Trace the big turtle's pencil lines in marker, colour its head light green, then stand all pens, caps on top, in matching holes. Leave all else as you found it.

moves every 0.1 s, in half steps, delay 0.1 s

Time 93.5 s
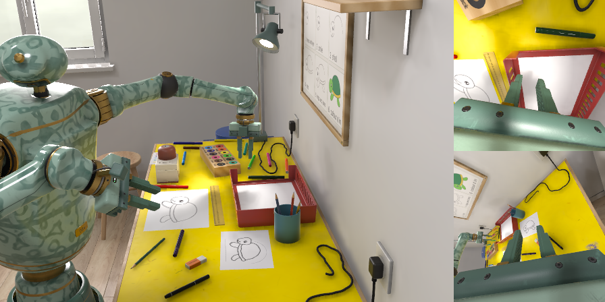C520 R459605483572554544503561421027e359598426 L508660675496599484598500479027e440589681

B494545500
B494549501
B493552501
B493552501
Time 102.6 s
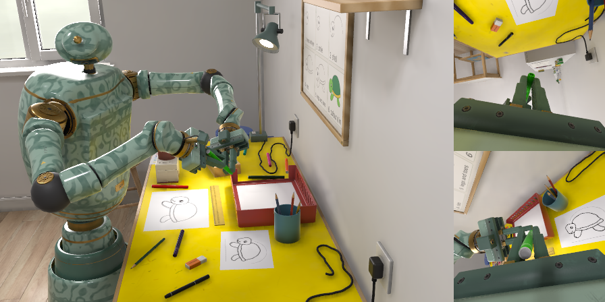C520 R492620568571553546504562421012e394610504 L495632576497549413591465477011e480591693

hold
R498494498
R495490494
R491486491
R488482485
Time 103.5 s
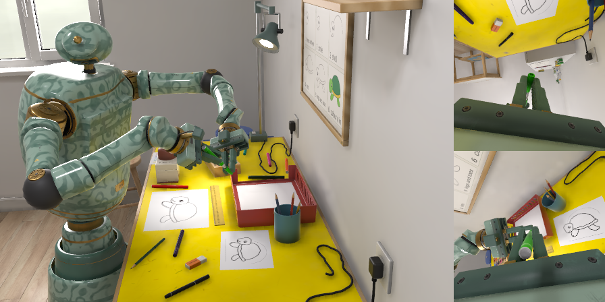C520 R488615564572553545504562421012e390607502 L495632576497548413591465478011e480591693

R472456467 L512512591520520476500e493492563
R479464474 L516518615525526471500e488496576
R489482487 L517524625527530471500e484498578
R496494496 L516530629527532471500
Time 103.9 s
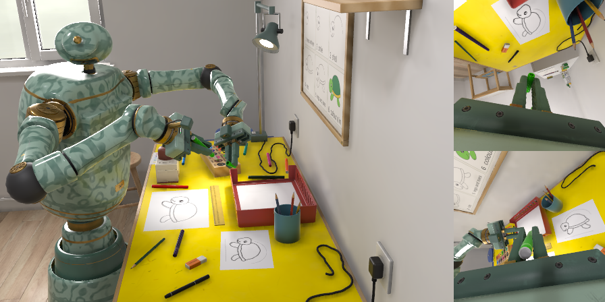C520 R483606556572553546504562422012e383601499 L497634595495560420580454461011e479589706

R500498500 L516532627527534471500
L516532627527534473500
L516534627526536477500
L517536625526536479500
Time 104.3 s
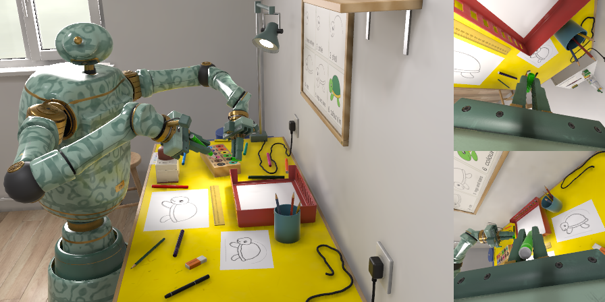C520 R482605556571553546504562422012e383601499 L501641623493576436556450434011e474589723

L517538625526538479500e475498545
L518540629526540479500e474498541
L518540627526540483500e476502537
L518544627527540485500e477506533
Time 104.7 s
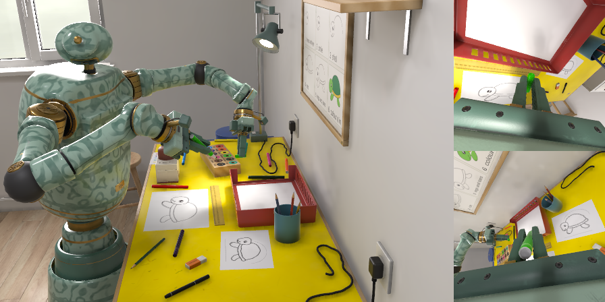C520 R482605556571553546504562422012e383601499 L505649650490588453526457414011e468590733

L517544625525540487500
L517544625525542489500
L515546625523542491500
L517548625523542493500
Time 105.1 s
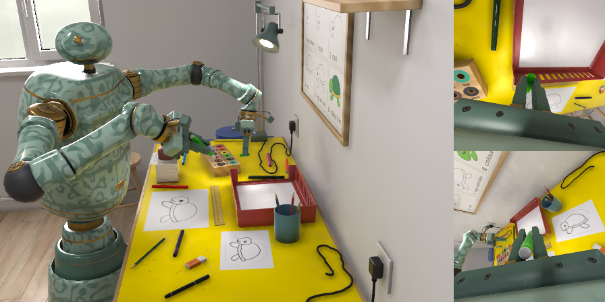C520 R482605556571553546504562422012e383601499 L509659678488596473494472404011e463592740

L517548623523542493500
L517550623524542495500
L517552621524542497500
L516554613522538500500e500514500
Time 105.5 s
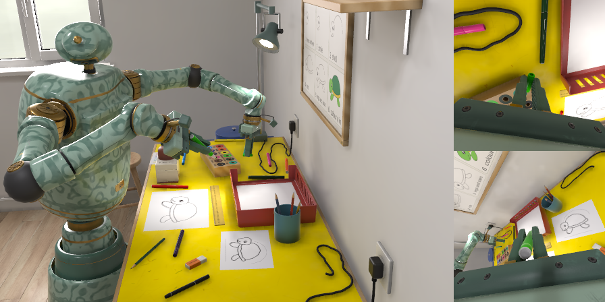C520 R482605556571553546504562422012e383601499 L512669705486599494463489408011e460595744

L511556587516528500500
L508552555510518501500
L503540530506510499500
L501528512504506500500
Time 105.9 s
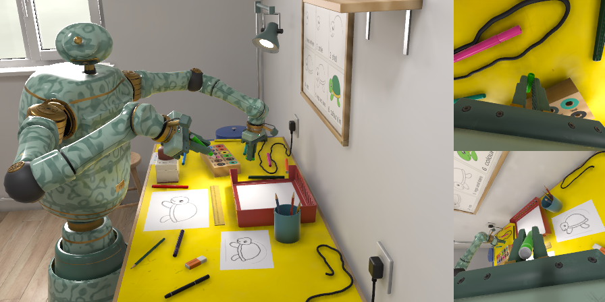C520 R482605556571553546504562421012e383601499 L515682724486599508443499418011e460600743

L500522504
L500516502
hold
hold
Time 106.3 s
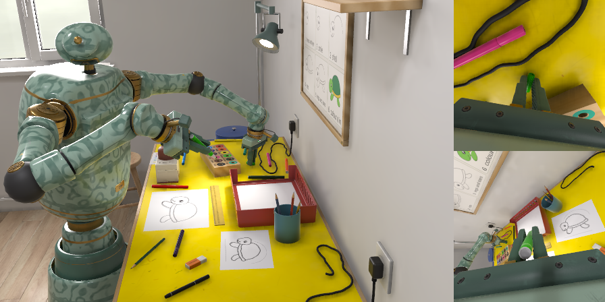C520 R482605556571553546504562421012e383601499 L515687725486598511441500419011e461602741

hold
L500500500500500500516
hold
hold
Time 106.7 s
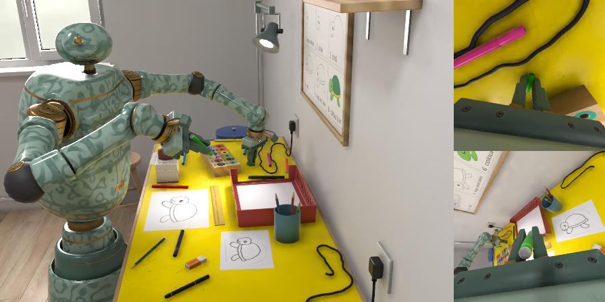C520 R482605556571553546504562422012e383601499 L515687726486598510441500419025e461602741

hold
L500484498
L504460498
L504434498
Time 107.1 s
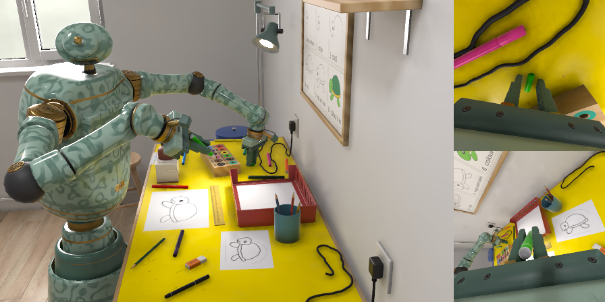C520 R482605556571553546504562422012e383601499 L515686725486598510441500419027e461602742

L500414500
L496418502
L496434504
L496460502
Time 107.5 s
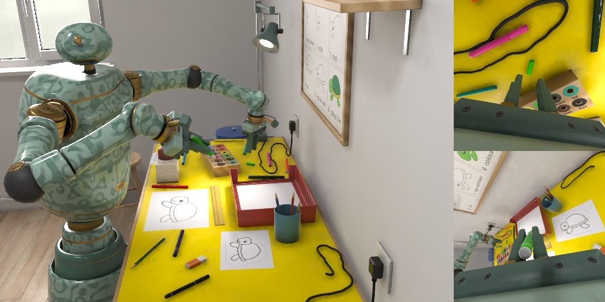C520 R482605556571553546504562422012e383601499 L516670725486599510441500419027e458595745

hold
L498496500
hold
hold
R496520517486492501500 L495498472496510502540
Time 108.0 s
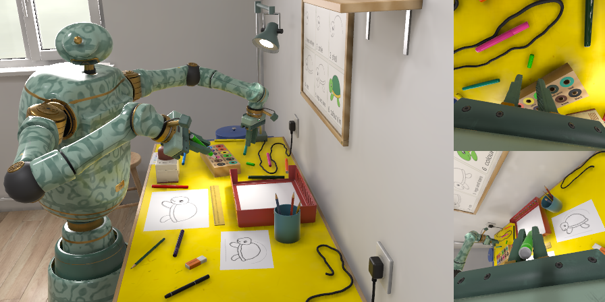C520 R482605556571553546504562421012e383601499 L515665725486598510441500419027e458594746

R492546537474484503500 L488496441490524505540
R490570555462476506500 L480494412483536510540e516494482
R485588568455466509500 L476490388477544512535
R484594574453460509500 L475488378475548511500
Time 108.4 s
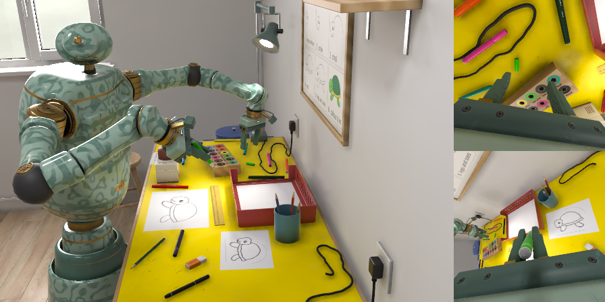C520 R481615563565563543512547413012e389603500 L513664714483598506429492430075e460593744

R484596576453458509500 L472490374473550509500
R484594576455456511500 L473490376473550507500
R482592574457454513500 L475488376473548507500
R482588572463454514500 L474488374470548505500
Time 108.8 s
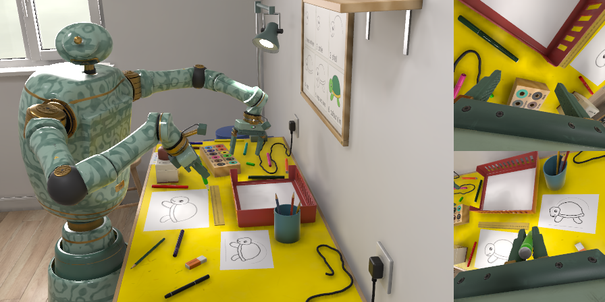C520 R478636580547581535539516409012e405608508 L507662687477597495410476464101e466595736

R485578562469458513500 L475488378468548503500
R487562550477466511500 L473488376468548501500e528514443
R490540535485476508500 L473488376468546501500e527514437
R494520517492488505500 L472488374468546499500
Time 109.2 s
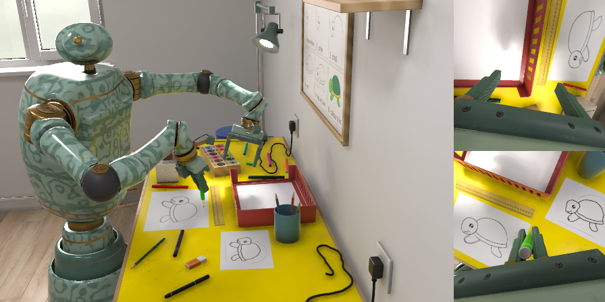C520 R475654594529592525565501424012e419613520 L502659659470594483405470506101e473598724

L475488376465544496500
L475488378465544494500
L475488380465542494500
L475488382465540494500
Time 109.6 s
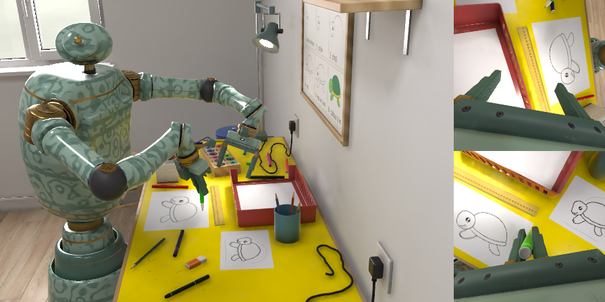C520 R475657596526594523569499427012e422613522 L496657632463589472413478545101e478603708

L478490392467536491500
L483492417475528493500
L490494445481518494500
L495496472490508497500
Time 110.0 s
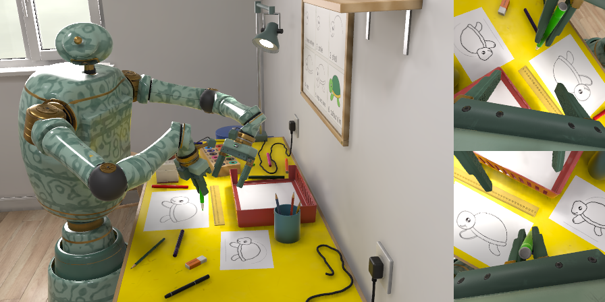C520 R475656596526594524569500427012e422613522 L491655608458583463429495570101e479609692

L499498492
hold
hold
B499500501
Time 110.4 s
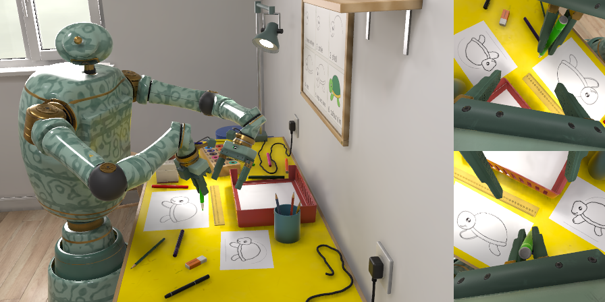C520 R475656596526594524569500427012e422613522 L491654605458582461432500573101e478610689

B493500509
B481501525
B468501541
B457501554
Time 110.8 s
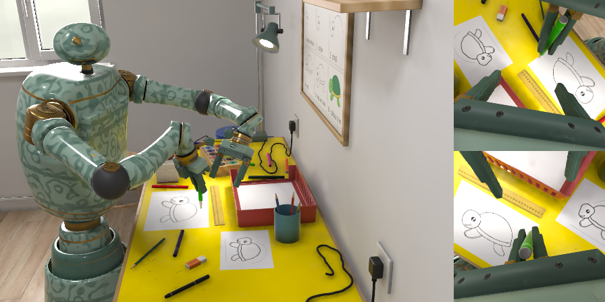C520 R472657603524594525572500431012e422613525 L488655613460582459428499569101e473610694

B451501562
B450501565
R500500500 B451501563
B458501553
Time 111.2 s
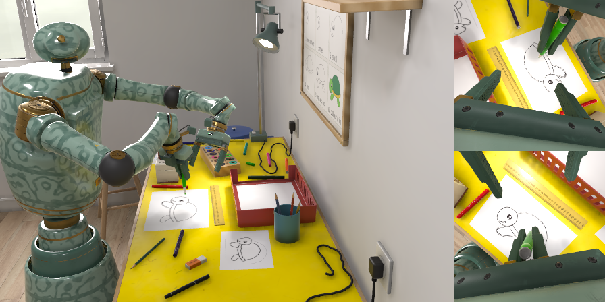C520 R455656630519594529584499446012e422613544 L469654643468582452416500554101e441610719

B467501542
B481501525
hold
hold
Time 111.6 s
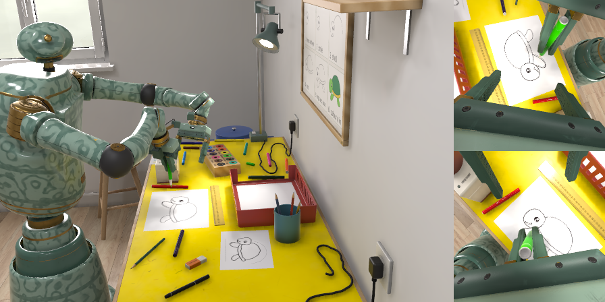C520 R444656644516594531589499455012e420613556 L456654658474582449411500545101e416610733

hold
hold
hold
hold
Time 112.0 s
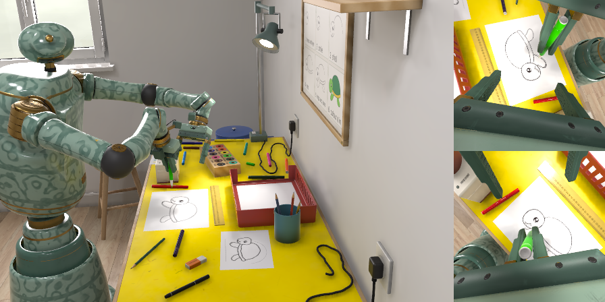C520 R445656644516594531589500455012e420613556 L457654658474582449411500545101e417610733

R500522500 L500528500
R500544500 L500560500
R500548500 L500590500
R498542498 L500608500
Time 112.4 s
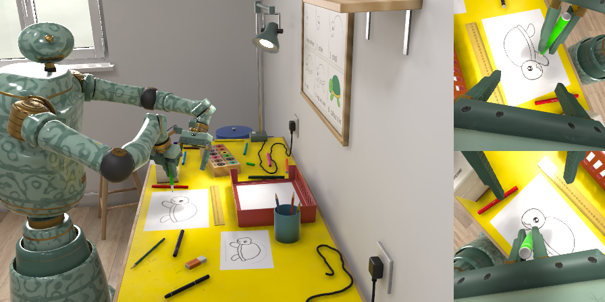C520 R445663644516594531589500455012e419616557 L457663658474582449411499545101e416613732

R498524498 L500598500
L500578500
L498552500
L498534500
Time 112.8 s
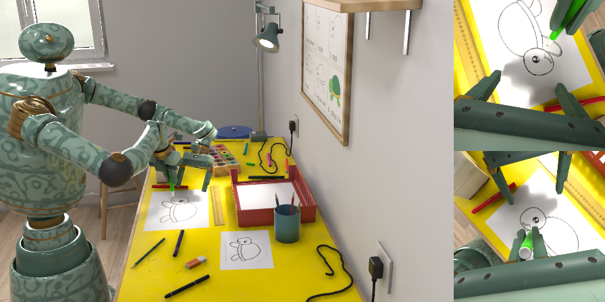C520 R445667644516594531589500455012e418620557 L457683658473582449411499545101e413624726

L500522500
L500514500
L498512502
hold
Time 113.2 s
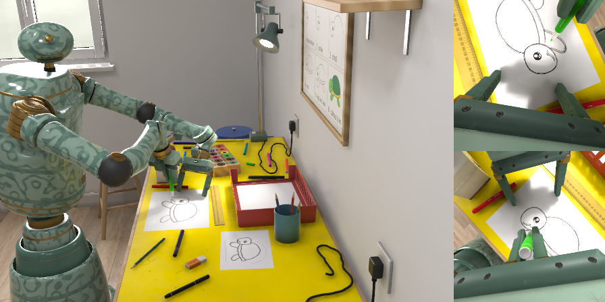C520 R445667644516594531589499455012e418620557 L457687658474581448411500545101e412627724

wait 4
R502500502
hold
hold
hold
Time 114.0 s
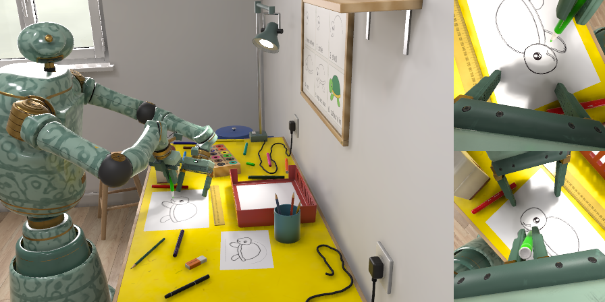C520 R445667644516594531589499455012e418620557 L457687658473581448411500545101e413627724

R500512496
R497524492
R500520496
R502512502
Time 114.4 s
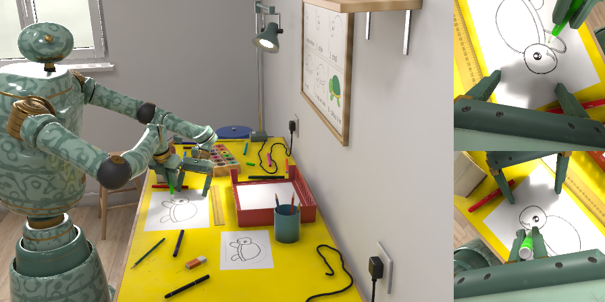C520 R444670643516594531589500455012e417621556 L457687658473581448411500545101e413627724

R505510506
R505508506
R502504502
hold
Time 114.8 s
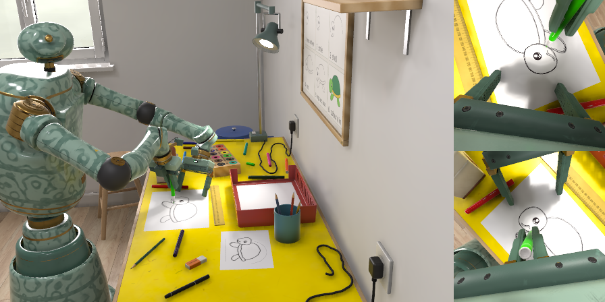C520 R445672644516594531589499455012e417623557 L457687658473581448411500545101e413627724

hold
R504502496
R507502493
R511502491
R511502493
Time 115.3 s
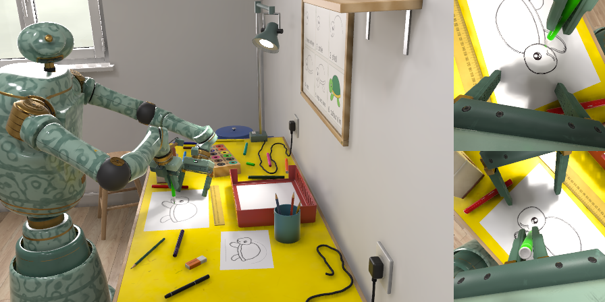C520 R446672643516594531589500455012e416623557 L457687658473581448411500545101e413627724

R511502493
R513502495
R516502496
R512502499
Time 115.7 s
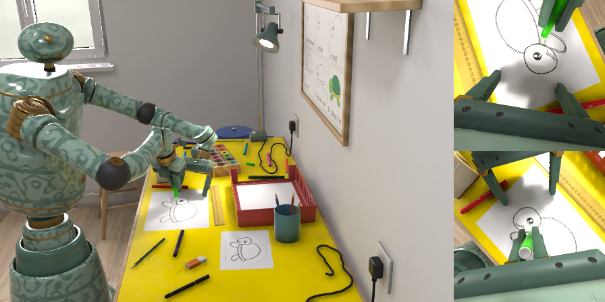C520 R449672641516594531589500455012e416622556 L457687658473581448411500545101e413627724

R497502506
R481502512
R472502517
R475502515
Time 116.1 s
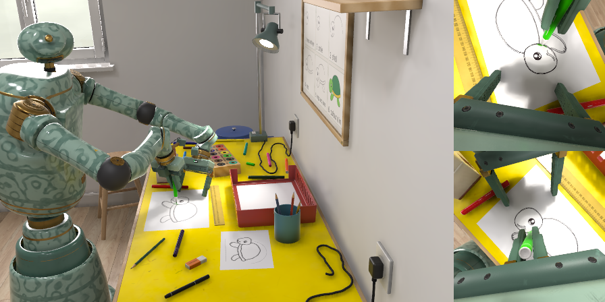C520 R447672643517594531589499455012e416622557 L457687658473581448411500545101e413627724

R500502502
R527502489
R540502484
R537502484
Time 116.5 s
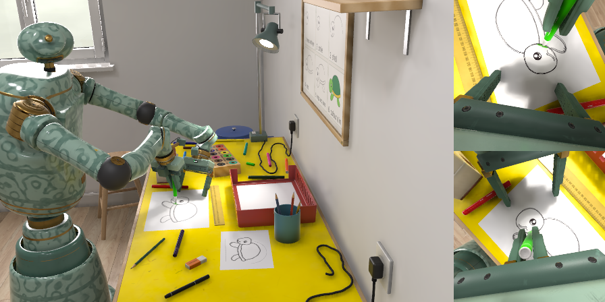C520 R448672643516594531589500455012e417622557 L457687658473581448411500545101e413627724

R506502499
R475502515
R458502523
R462502522
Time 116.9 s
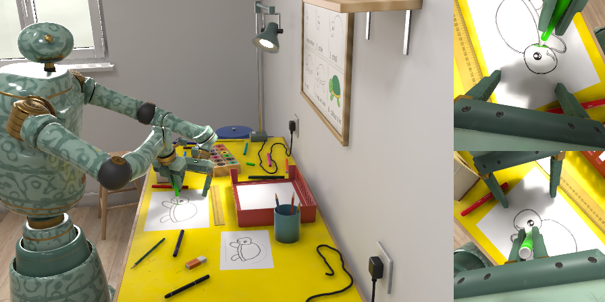C520 R448672643517594531589499455012e417622557 L457687658473581448411500545101e413627724

R485502510
R512502497
R535502484
R542502479
